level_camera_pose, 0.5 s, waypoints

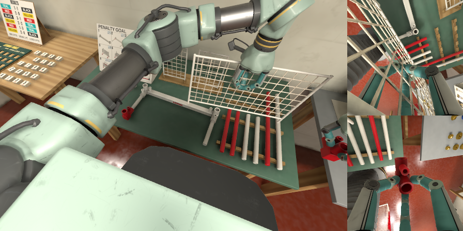R 487 401 154, 26 96 -13, 55 -26 -79, 27, tips 0 -21 146, 18 10 146, -19 11 146. L 243 366 370, 0 100 0, 27 0 96, 0, tips 0 7 142, 5 -2 143, -5 -2 143. Base. Head 20 56. Camera 701, 0 83 56, 100 0 0
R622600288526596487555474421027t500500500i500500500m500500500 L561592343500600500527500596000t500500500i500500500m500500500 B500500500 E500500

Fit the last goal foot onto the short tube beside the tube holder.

R614605290526596487555474421012t499508497i492496496m509494496 L561591343500600500527500596015t500484491i479509484m522510484
